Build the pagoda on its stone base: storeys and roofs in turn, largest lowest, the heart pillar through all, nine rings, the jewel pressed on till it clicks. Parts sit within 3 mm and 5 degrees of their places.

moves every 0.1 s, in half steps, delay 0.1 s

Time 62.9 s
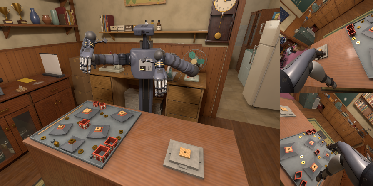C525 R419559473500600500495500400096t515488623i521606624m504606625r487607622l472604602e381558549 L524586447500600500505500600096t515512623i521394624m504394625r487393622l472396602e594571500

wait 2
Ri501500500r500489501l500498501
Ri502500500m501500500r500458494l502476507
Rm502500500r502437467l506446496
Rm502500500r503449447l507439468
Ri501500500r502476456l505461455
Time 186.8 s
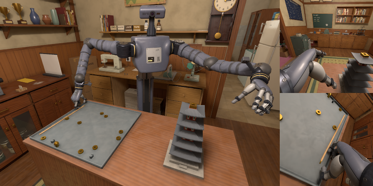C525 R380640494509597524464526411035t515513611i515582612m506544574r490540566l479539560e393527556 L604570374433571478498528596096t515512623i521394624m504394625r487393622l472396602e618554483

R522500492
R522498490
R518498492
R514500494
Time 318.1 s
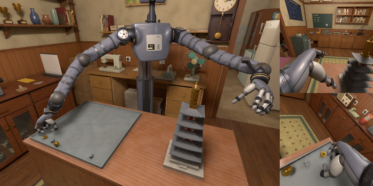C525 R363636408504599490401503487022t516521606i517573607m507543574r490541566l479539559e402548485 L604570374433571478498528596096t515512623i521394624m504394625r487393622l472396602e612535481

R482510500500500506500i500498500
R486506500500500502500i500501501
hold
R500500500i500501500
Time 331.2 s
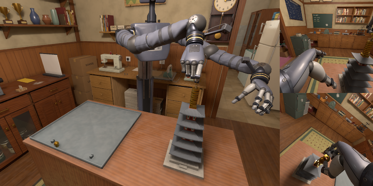C525 R551546371510599496463500407011t517529606i518564607m507545562r490542556l478542551e493520444 L604570374433571478498528596096t515512623i521394624m504394625r487393622l472396602e612535481

R500522500498500496500
R500520500498500496500
R500516500
R500512500
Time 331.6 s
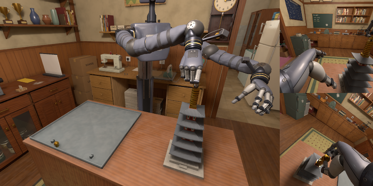C525 R551551371513599495463500407011t517529606i518564607m507545562r490542556l478542551e491524443 L604570374433571478498528596096t515512623i521394624m504394625r487393622l472396602e612535481

hold
hold
hold
Rt500501499i500497499
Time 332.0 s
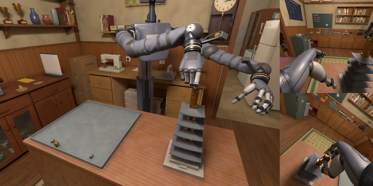C525 R552551371513599495463500407011t517529606i518564608m507545562r490542556l478542551e491524443 L604570374433571478498528596096t515512623i521394624m504394625r487393622l472396602e612535481

R500500500t501500500i500499500
Rt500498500i500501500
Rt500497500i500503499
Rt499496500i500504499
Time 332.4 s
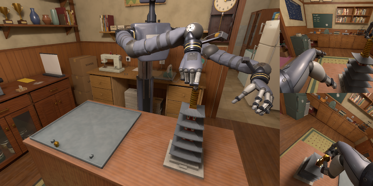C525 R552551371513599495463500407015t518526606i518567607m507545562r490542556l478542551e491524443 L604570374433571478498528596096t515512623i521394624m504394625r487393622l472396602e612535481

Rt499493500i499507500m500499503r500499502l500499501
Rt499495500m500499506r501497503l501497503
Rr500499506l501498505
Rm500500506r500499504
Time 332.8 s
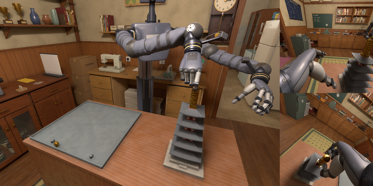C525 R552551371513599495463500407023t517521607i517573608m507544568r490540561l479539555e491524443 L604570374433571478498528596096t515512623i521394624m504394625r487393622l472396602e612535481

Rm500500506r500500503l500500502
R498490502m500499505r500500502l500500502
R498474502r500500502
R490460500r500500502
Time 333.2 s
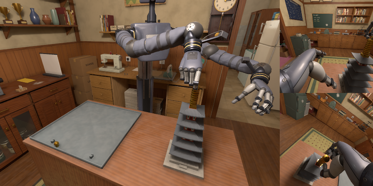C525 R551549371513599495463500407022t516521606i517573608m507543574r490540563l478539557e491523443 L604570374433571478498528596096t515512623i521394624m504394625r487393622l472396602e612535481

R480452502r500500502l501500502
R470460504r500500502
R468476504r500500502e466492492
R476490504l500500501
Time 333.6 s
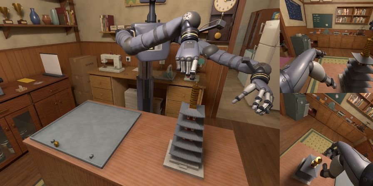C525 R546541372513599495463500407022t516521606i517573608m507543574r490540566l479539559e486520442 L604570374433571478498528596096t515512623i521394624m504394625r487393622l472396602e612535481

R488496500
hold
hold
hold
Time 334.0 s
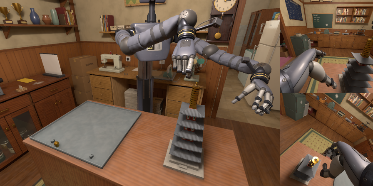C525 R545540372513599495463500407022t516521606i517573608m507543574r490540566l479539559e485520441 L604570374433571478498528596096t515512623i521394624m504394625r487393622l472396602e612535481

Rt500500501i500501502m499500501
Rt501495508i500508510m499501512
Rt503484516i501520517m498515535
Rt500474516i505527514m499537547
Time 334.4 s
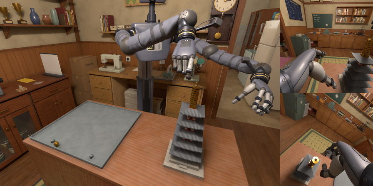C525 R544540372513599495463500407034t518515615i516583619m506544589r490540566l479539559e485520441 L604570374433571478498528596096t515512623i521394624m504394625r487393622l472396602e612535481

Rt499474508i507522505m501558537
R500500502t497484501m502543518
Rt498492498i503503499m502528502
Rm500512499
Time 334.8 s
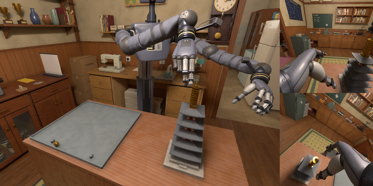C525 R544540372513599495463500407096t516490623i523601626m506600626r490540566l479539559e485520441 L604570374433571478498528596096t515512623i521394624m504394625r487393622l472396602e612535481

Rm500507499
hold
hold
R482496502t500514502i500494500m500493500
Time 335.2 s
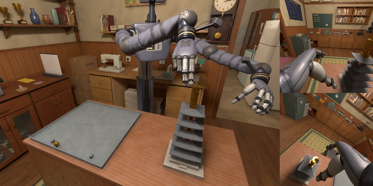C525 R544540372513599495463500407096t515488623i523603625m506606626r490540566l479539559e485520441 L604570374433571478498528596096t515512623i521394624m504394625r487393622l472396602e612535481

R462492506t500518502i500490500m500488500
R442498508t500516501i500490500m500489500
R424508507502500500500t500512500i501490500m500489500
R406518511502500502500t500513500i501489500m500488500
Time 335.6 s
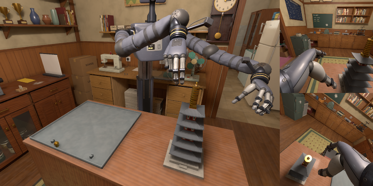C525 R530541373513599495463500407067t515508624i524589626m506591626r490540566l479539559e473524440 L604570374433571478498528596096t515512623i521394624m504394625r487393622l472396602e612535481

R392524513t500515500i500489500m500488500
R384530513502500502500t500512500i500490500m500488500e394532515
R382532513502500504500t500503500i500488500m500488500e396528523
R384534515t500502500i500495500m500490500e398526531
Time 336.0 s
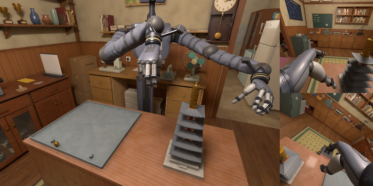C525 R504548376510599496463500407040t515520625i524575626m506576626r490540566l479539559e450532443 L604570374433571478498528596096t515512623i521394624m504394625r487393622l472396602e612535481

R386538515502500502500t500502500i500494500e402522537
R384540513t500502499i500497499m500499499e406518543
R384540513502502504500t500507499i499494499m500497499r500500498l500500498e410514549
R386542513t500501500i500499500m500499500r499500500l501500500e414508553
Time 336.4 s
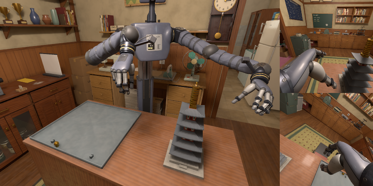C525 R478557379508600497462500407031t515524624i523569625m506571625r490540565l478539558e428536453 L604570374433571478498528596096t515512623i521394624m504394625r487393622l472396602e611535481

R388544513502500502500r500500501l500500501e418504557
R388546513502500502500r500500501e424500561
R388548513t500498500i500501500e428490564
R388552513500500504500
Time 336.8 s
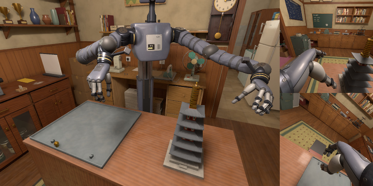C525 R456566381507600498462501407033t515523624i524571626m506571625r490540566l478539560e411536467 L604570374433571478498528596096t515512623i521394624m504394625r487393622l472396602e612535481

R390552513
R392554513502500502500
R392558513502502502500
R394560513502502504500
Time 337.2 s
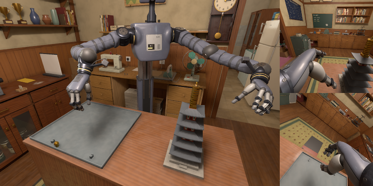C525 R431578384505600499462501408034t515522624i524571625m506571625r490540566l478539560e399531479 L604570374433571478498528596096t515512623i521394624m504394625r487393622l472396602e612535481

R396562513
R398568511500500502500
R402572511500500502500
R406578511500500504500
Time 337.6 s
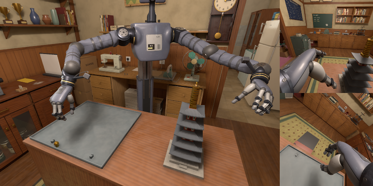C525 R408594387503600499462501408034t515522624i524571625m506571625r490540566l478539560e395529486 L604570374433571478498528596096t515512623i521394624m504394625r487393622l472396602e612535481

R412582511
R422588509500502502500
R434590508502502504500
R452586506
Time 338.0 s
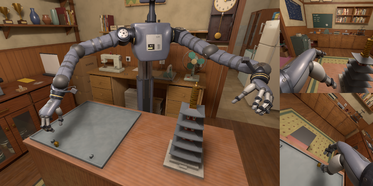C525 R390613389501600500461501408034t515522624i524571625m506571625r490540566l478539560e396535486 L604570374433571478498528596096t515512623i521394624m504394625r487393622l472396602e612535481

R470576504
R484560502e520530486
R494542502
R498520500
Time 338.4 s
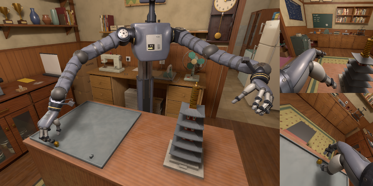C525 R386627389501600500461501408034t515522624i524571625m506571625r490540566l478539560e401542483 L604570374433571478498528596096t515512623i521394624m504394625r487393622l472396602e612535481

R500506500
hold
hold
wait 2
R500510500
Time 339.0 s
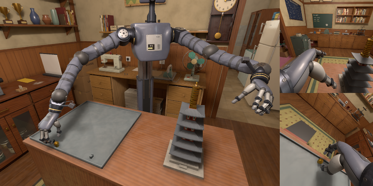C525 R386628389500600500461500408034t515522624i524571625m506571625r490540566l478539560e401543483 L604570374433571478498528596096t515512623i521394624m504394625r487393622l472396602e612535481

R500520500
R502526500
R500526500500500502500
R500522502
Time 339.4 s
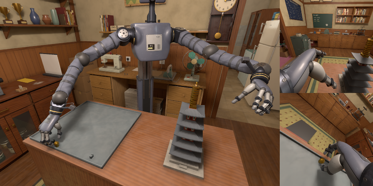C525 R386632389500600500461500408034t515522624i524571625m506571625r490540566l478539560e404546481 L604570374433571478498528596096t515512623i521394624m504394625r487393622l472396602e612535481

R500514502
R500508500
hold
hold
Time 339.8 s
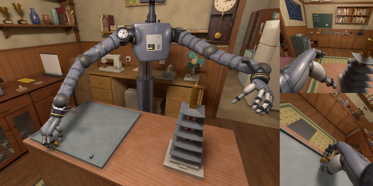C525 R386635389500600500461500408034t515522624i524571625m506571625r490540566l478539560e405548481 L604570374433571478498528596096t515512623i521394624m504394625r487393622l472396602e612535481

hold
Rt500505500i500495500m500495500
hold
Ri500495500m500495500
Rt500504500i500494500m500495500
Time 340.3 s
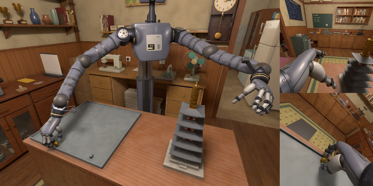C525 R386635389500600500461500408024t515527624i524566626m506566625r490540566l478539560e405548481 L604570374433571478498528596096t515512623i521394624m504394625r487393622l472396602e612535481

Rt500504500i500495500m500495500
Ri500494500m500495500
Rt500501500i500494500m500495500
Rt500506499i499496499m500497499l501500499
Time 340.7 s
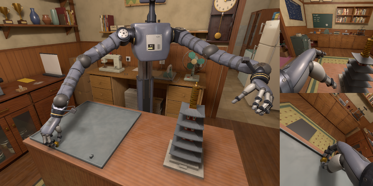C525 R386635389500600500461500408018t515528625i524561626m506562626r490540566l478539560e405548481 L604570374433571478498528596096t515512623i521394624m504394625r487393622l472396602e612535481

Rt502521493i498491496m500492495r500500497l501500498
Rt504534486i497487494m499487493l501500497
R502490500t504535484i497484493m499485492r500500497
R502472500i497482493m499484493r500500497l501500497
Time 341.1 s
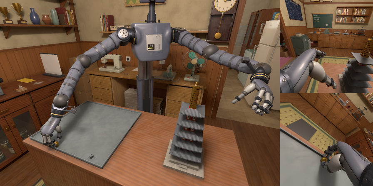C525 R386634389500600500461500408013t516532624i523560625m506561625r490540563l479539557e404547481 L604570374433571478498528596096t515512623i521394624m504394625r487393622l472396602e612535481

R506448500m499483492r500500497
R512428500500498500500r500500497l501500498
R526414498r500500497l500500498
R544402494500496498500
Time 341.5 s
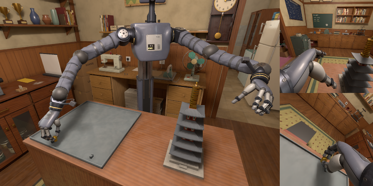C525 R389620389499600500462500408012t516533623i523560625m504560625r490540560l479539554e398538485 L604570374433571478498528596096t515512623i521394624m504394625r487393622l472396602e612535481

R562398492500494498500i497481492r500501497l500501498
R576400493500494500500
R586408491502494500500
R592414489502494500500t503531486r500501499l500501499
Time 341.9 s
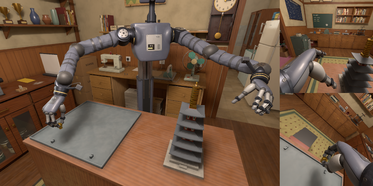C525 R407595387499600500466500406012t516533623i522560625m503560625r490541558l479540552e395530486 L604570374433571478498528596096t515512623i521394624m504394625r487393622l472396602e612535481

R596420489500494498500
R600424487500494498500e514502474
R604430487t502531486r499501499l500501499
R606434487500496500500
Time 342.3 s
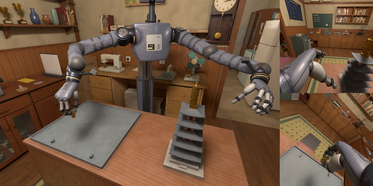C525 R427581385500600500469500405012t515533623i522560625m503560625r490541557l478541551e398530481 L604570374433571478498528596096t515512623i521394624m504394625r487393622l472396602e612535481

R608436487500494500500
R610438487500494500500m502483491r500502499
R612442487500494500500
R612446487502494500500
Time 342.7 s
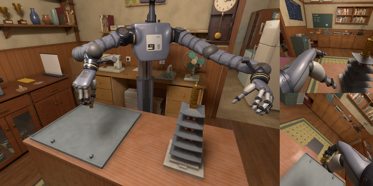C525 R455565381500600500474500403012t515533623i522560625m506561626r490543556l478542551e409535468 L604570374433571478498528596096t515512623i521394624m504394625r487393622l472396602e612535481

R614448487502494500500e568500434
R614450487500494500500
R614450487500494500500
R616452487500496500500
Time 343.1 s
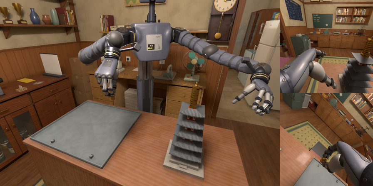C525 R480554379500600501478501402012t514533623i523559625m507561626r490543556l478542551e426535454 L604570374433571478498528596096t515512623i521394624m504394625r487393622l472396602e612535481

R618454487498496500500
R618456487498494500500
R618458487500494498500
R618460487500494498500e598464467
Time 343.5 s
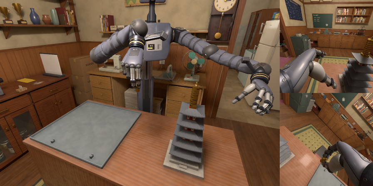C525 R503546376500600500482500402012t514533623i523559625m507561626r490543556l478542551e448530444 L604570374433571478498528596096t515512623i521394624m504394625r487393622l472396602e612535481

R618462487500494500500
R618462487
R618466487498496500500
R614470489498494500500
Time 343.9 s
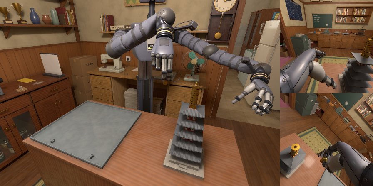C525 R530538373500600501485501401012t513533623i523559625m507561626r490543556l478542551e472521440 L604570374433571478498528596096t515512623i521394624m504394625r487393622l472396602e612535481

R602476491498494500500
R584482491
R562492492
R538504494t506532486i498483493m498482490
